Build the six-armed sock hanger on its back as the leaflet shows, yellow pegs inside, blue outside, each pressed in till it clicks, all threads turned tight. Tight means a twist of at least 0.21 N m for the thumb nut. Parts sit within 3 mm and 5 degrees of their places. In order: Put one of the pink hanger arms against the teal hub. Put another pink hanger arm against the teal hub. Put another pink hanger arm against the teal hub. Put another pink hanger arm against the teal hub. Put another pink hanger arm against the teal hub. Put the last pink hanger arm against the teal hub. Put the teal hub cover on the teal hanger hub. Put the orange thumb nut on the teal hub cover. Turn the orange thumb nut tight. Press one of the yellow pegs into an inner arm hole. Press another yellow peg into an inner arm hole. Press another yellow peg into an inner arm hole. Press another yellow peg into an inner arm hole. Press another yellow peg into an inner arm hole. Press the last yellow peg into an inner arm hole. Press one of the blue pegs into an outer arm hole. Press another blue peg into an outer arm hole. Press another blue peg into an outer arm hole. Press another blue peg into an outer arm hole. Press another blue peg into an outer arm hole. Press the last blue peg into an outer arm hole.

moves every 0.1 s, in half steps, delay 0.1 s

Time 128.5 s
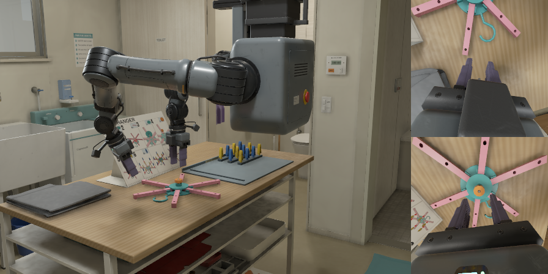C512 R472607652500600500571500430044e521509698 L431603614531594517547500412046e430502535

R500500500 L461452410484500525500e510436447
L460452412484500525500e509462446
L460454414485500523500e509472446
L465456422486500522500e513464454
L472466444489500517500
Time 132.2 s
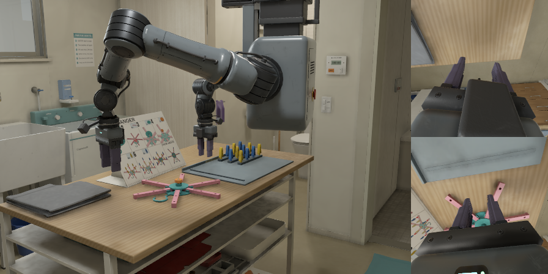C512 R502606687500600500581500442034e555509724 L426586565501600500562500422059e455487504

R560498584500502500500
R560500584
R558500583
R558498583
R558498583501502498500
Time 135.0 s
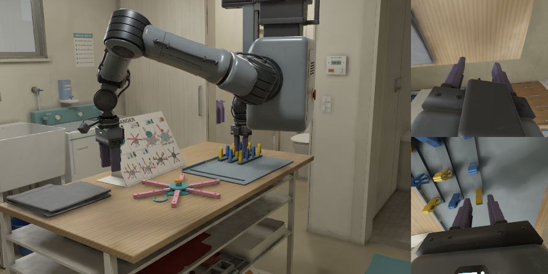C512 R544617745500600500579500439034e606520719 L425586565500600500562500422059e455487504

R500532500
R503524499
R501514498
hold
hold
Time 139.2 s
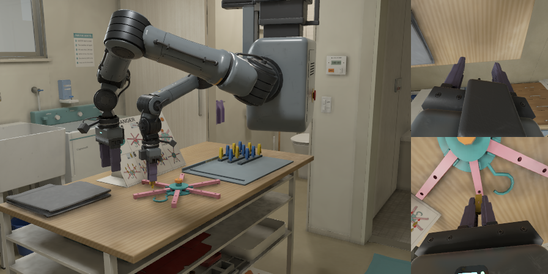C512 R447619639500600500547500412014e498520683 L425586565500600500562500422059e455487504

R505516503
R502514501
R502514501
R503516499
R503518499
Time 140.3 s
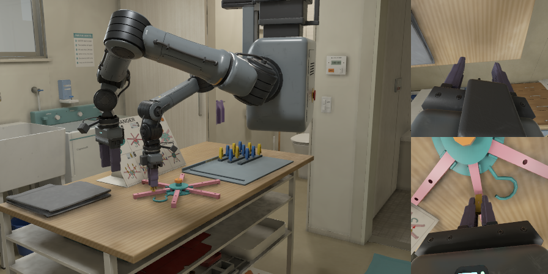C512 R448625640500600500547500412014e499524683 L425586565500600500562500422059e455487504

R500500500
hold
hold
hold
hold
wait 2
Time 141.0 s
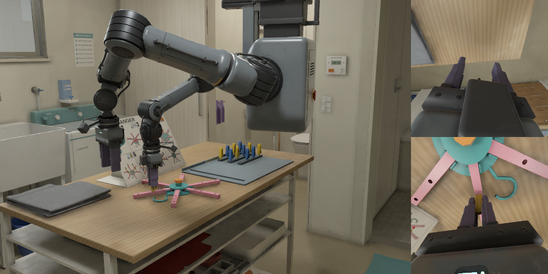C512 R448625640500600499547499412029e499524683 L425586565500600500562500422059e455487504

hold
hold
R500484500
R499464502
R503438509502498501500e505454515
R512418522501498498504e512424522
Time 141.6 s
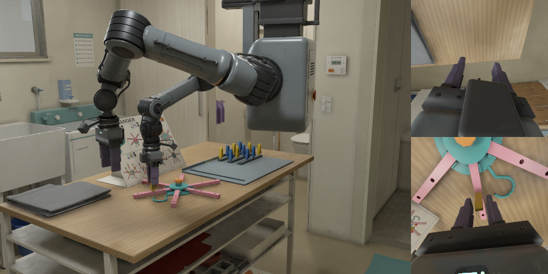C512 R448619640500600499547500412030e500519685 L425586565500600500562500422059e455487504

R522420543500496500500e529428543
R535434563500494500500e546448561
R549460582499492497500e557470570
R551482590499490497500e565482573
R553498594500490500500e568492568
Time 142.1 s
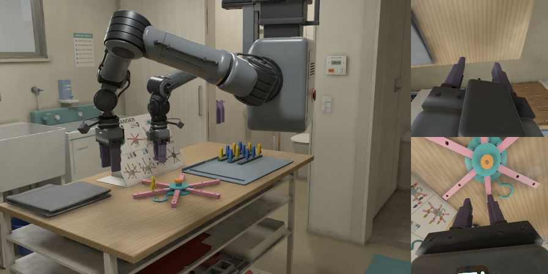C512 R458602656500600500552500414034e513506701 L425586565500600500562500422059e455487504

R553502594500492500500e571496563
R552504596501492498500e571496556
R552504593500490500500
R553504594500490500500
R553504594501490498500
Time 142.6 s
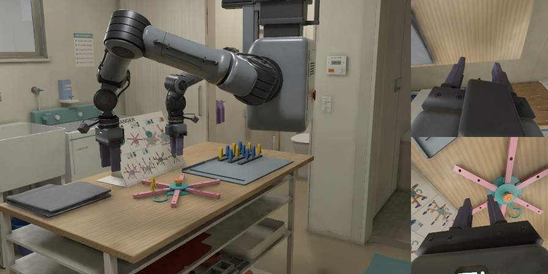C512 R471602680500600500559500419034e530505714 L425586565500600500562500422059e455487504

R552504593501492498500
R553504594500492500500e580500531
R554504597500490500500
R552502596500490500500
R552504593500492500500
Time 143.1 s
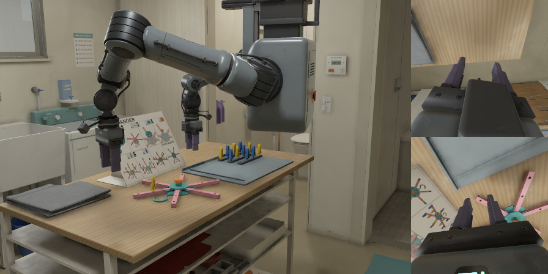C512 R487603706500600499566499425034e552507723 L426586565501600500562500422059e455487504

R553504594503492499500
R553504594503490499500
R553504594500490500500e552510505
R553504594500492500500e544506502
R551504595502492501500
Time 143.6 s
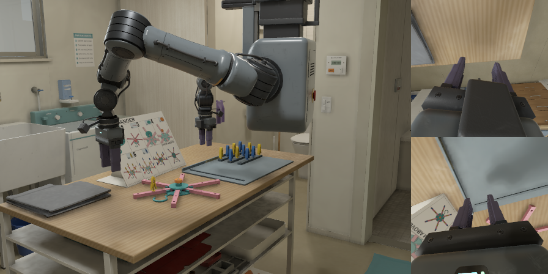C512 R504605735500600499573499432034e573511726 L425586565501600500562500422059e455487504

R552504593500490500500
R552506593501490498500
R547516585503492499500
R541528572502494501500
R527534544500496500500
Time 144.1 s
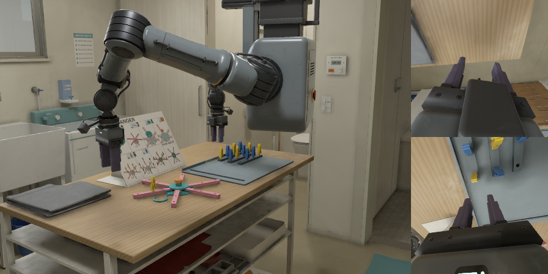C512 R516607757500600500578500438034e578513726 L425586565500600500562500422059e455487504

R510532518
R501520503
hold
hold
hold
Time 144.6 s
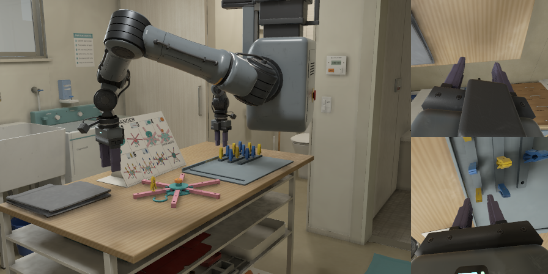C512 R520613763500600500579500439034e576515726 L425586565500600500562500422059e455487504

R498526499
R497552498500500500466e483522501
R498552499
R500538500
R499520502
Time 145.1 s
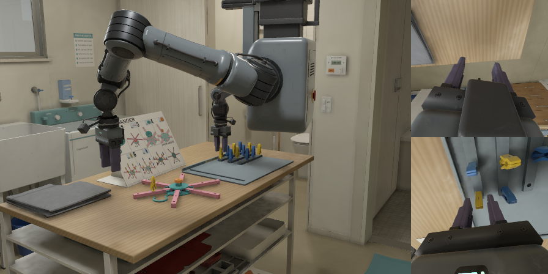C512 R520622763500600499579499439034e573518726 L425586565500600500562500422059e455487504

hold
hold
hold
hold
R500486500
R499470494
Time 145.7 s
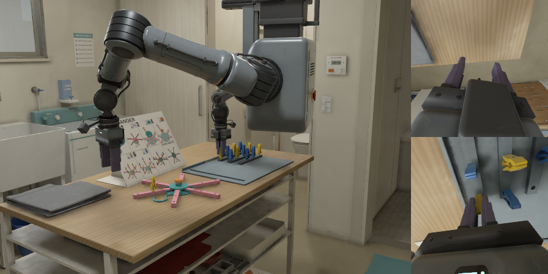C512 R520624763500600500579500439014e573519726 L425586565500600500562500422059e455487504

R490458472500496500500
R480458442500492500500
R472472418500490500500
R468488406498488499500
R467496400498486499500
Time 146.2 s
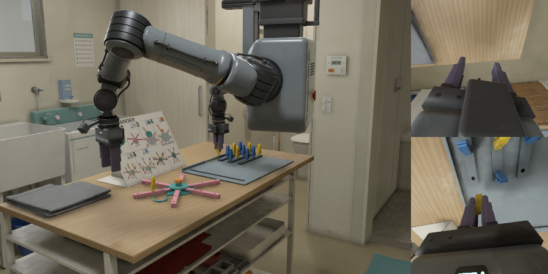C512 R515614749500600500583500444014e578517726 L425586565501600500562500422059e455487504

R467498400500486500500
R469500401500488500500
R469500401498488499500
R466498402497488501500e459488497
R466498402499488502500
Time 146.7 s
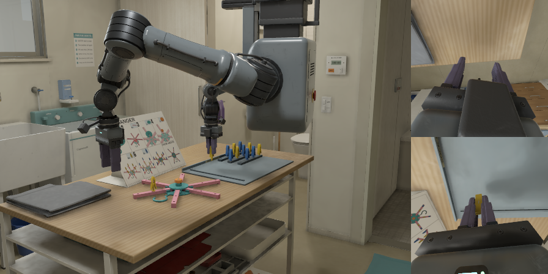C512 R505614721500600500589500455014e571516726 L425586565501600500562500422059e455487504

R466496402500488500500
R467498400498486499500
R467498400498486499500
R469498401500488500500
R467498400500488500500e422494480
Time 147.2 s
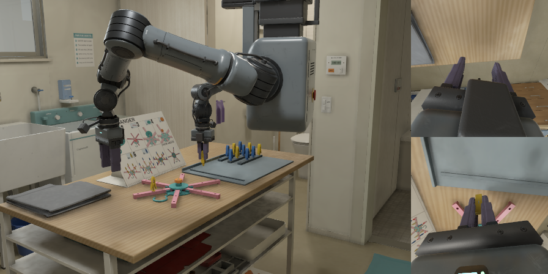C512 R495613693500600500594500466014e552515724 L425586565501600500562500422059e455487504

R466498402500488500500e416494472
R466496402500486500500e415496466
R469496401498486499500e416500460
R466498402497488501500e418498454
R469500401499488502500
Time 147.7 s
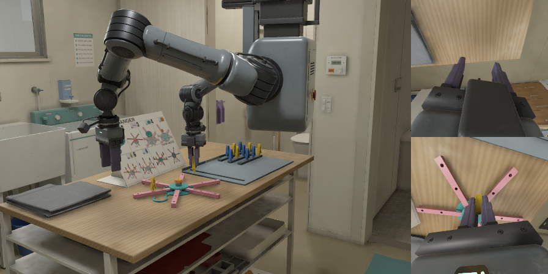C512 R487612669500600500597500477014e533514716 L425586565500600500562500422059e455487504

R467496400500488500500
R466496402500488500500
R466498402500488500500
R468502403500486500500e432504425
R469512408499488502500e441504426
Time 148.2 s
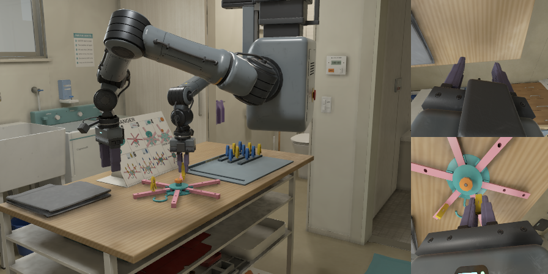C512 R477612641500600500599500488014e511515699 L425586565500600500562500422059e455487504

R473522420499490502500
R484528451
R496530481500498500500
R499518497
hold
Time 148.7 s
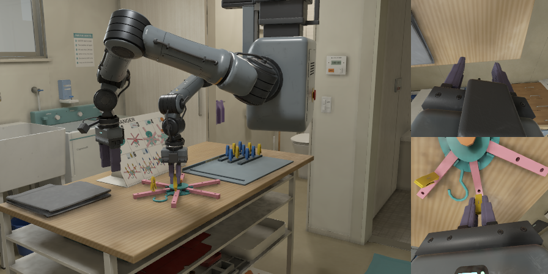C512 R471619624500600500600500496014e499520684 L425586565501600500562500422059e455487504

hold
hold
R499508504
R500516507
R501516506
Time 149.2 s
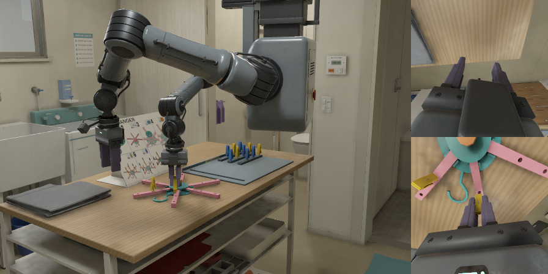C512 R471620625500600500600500496014e500521685 L425586565500600500562500422059e455487504

R502514501
R502514501
R502516501
R502518501
R503518499
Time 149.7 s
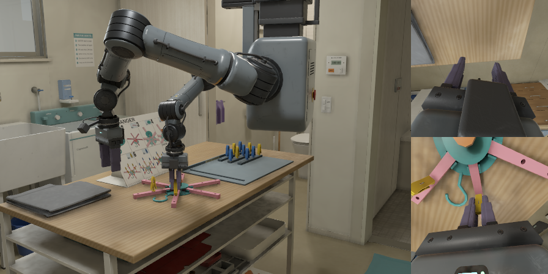C512 R471623625500600500600500496014e500523685 L425586565500600500562500422059e455487504

R503518499
R503512499500498500500
hold
hold
R502504501
R500500500500500500516
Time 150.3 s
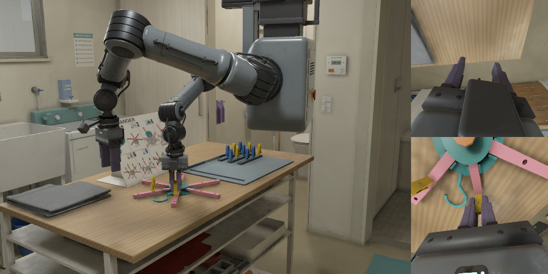C512 R471624625500600500600500497014e500523685 L425586565500600500562500422059e455487504

hold
hold
hold
hold
hold
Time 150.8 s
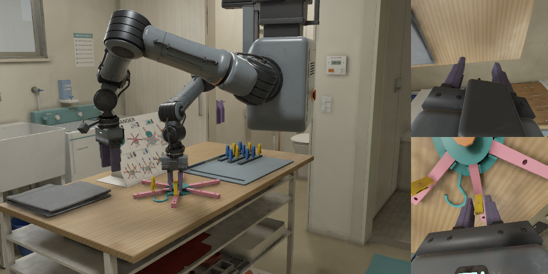C512 R471624625500600500600500497030e500523684 L425586565500600500562500422059e455487504

hold
hold
R500484500
R499466502
R500444514500502500500
R504430531500504500504e518442531
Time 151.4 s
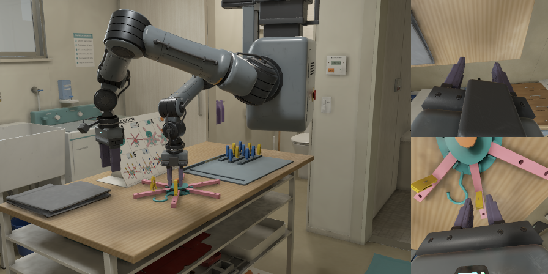C512 R471617626500600500600500496030e501519687 L425586565500600500562500422059e455487504

R508442560501506498500e532444547
R511462586499510497500e550464566
R515482598498512499500e562482574
R513494601500510500500e563490567
R515500602501510498500
